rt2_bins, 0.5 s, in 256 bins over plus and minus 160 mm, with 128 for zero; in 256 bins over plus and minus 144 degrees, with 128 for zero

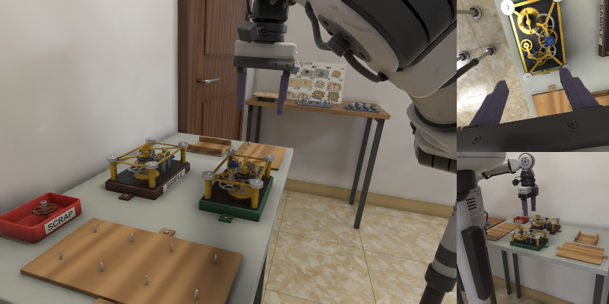R 569 -59 196, 1 0 -100, 100 0 1, 70. Base. Camera 470 513 294, 25 -91 -33, -96 -29 6

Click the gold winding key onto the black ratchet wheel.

0 127 122 129 128 128 128 93 128 128 128
